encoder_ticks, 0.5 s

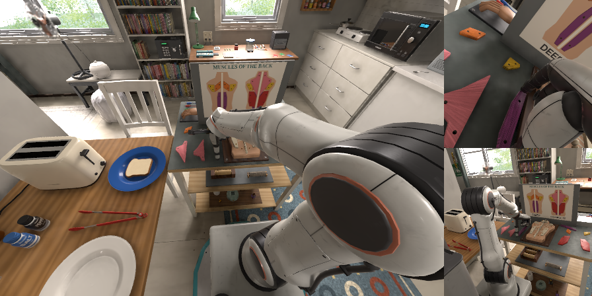R joints -18 -5 129 -41 29 41, 547 126 818, 0 -1 -100, 100 -7 1, 93, tips 22 -10 177, 21 146 177, 9 62 96, -14 57 86, -30 57 77. Torso joints 327. Base. Camera 19 150 1392, 66 -6 -75, -9 -100 0
1842,1987,3517,1582,2376,2520,93,22,-10,177,21,146,177,9,62,96,-14,57,86,-30,57,77,327,0,0,2048

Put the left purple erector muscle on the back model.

1976,1918,3497,1827,2414,2141,78,22,-4,178,22,139,179,9,62,92,-14,60,82,-30,59,74,327,0,0,2048
